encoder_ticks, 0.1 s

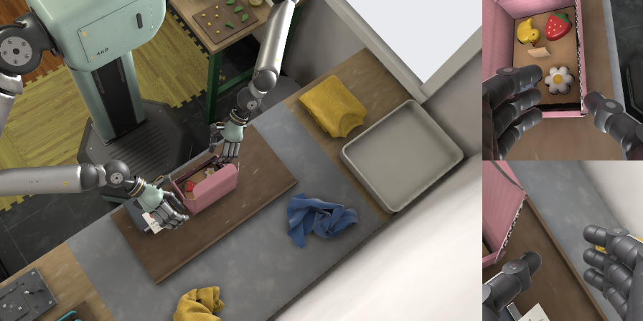R joints 47 56 -90 121 10 -41 112, 568 -102 162, 75 40 -53, 66 -48 57, 38, tips 0 -29 145, 23 27 147, 0 27 147, -23 27 147. L joints 42 62 -74 115 -36 -8 110, 455 122 93, 19 -63 -76, -94 11 -32, 39, tips 0 29 145, 23 -27 147, 0 -27 147, -23 -26 147. Torso joints 816. Base. Camera 836 -250 1484, -21 29 -93, 60 79 11
2585,2685,1024,3426,2166,1583,3317,38,0,-29,145,23,27,147,0,27,147,-23,27,147,2527,2750,1203,3362,1636,1961,3298,39,0,29,145,23,-27,147,0,-27,147,-23,-26,147,816,0,0,2048

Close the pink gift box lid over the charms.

2585,2685,1025,3424,2165,1584,3319,38,0,-29,145,23,27,147,0,27,147,-23,27,147,2460,2844,1232,3433,1785,1888,3314,38,0,30,145,23,-27,147,0,-27,147,-23,-26,147,817,0,0,2048
